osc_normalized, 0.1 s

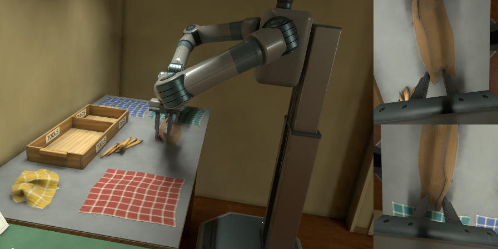R 489 -122 20, 0 0 -100, 100 -1 0, 40. L 491 99 20, 0 0 -100, -100 1 0, 40. Base. Camera 254 1526 604, 9 -94 -34, -99 -13 10

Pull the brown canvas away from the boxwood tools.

[-0.013, 0.016, 0.056, 0.002, 0.004, 0.001, 0.42, -0.010, -0.011, 0.051, 0.011, -0.004, -0.001, 0.43, 0.000, 0.000, 0.000]
